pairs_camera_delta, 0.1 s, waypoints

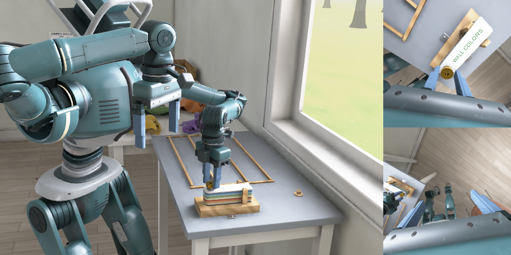R -73 14 896, -2 94 33, -53 27 -81, 110. L 60 166 1264, -2 94 33, 61 27 -75, 36. Base. Camera 668, 3 -94 -33

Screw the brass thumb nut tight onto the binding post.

R: position x=+0 y=+0 z=+0 | L: position x=-1 y=+0 z=+0 rotation rx=+0.1 ry=-0.6 rz=-0.2 | base forward=+0 left=+0 turn_left=+0.0
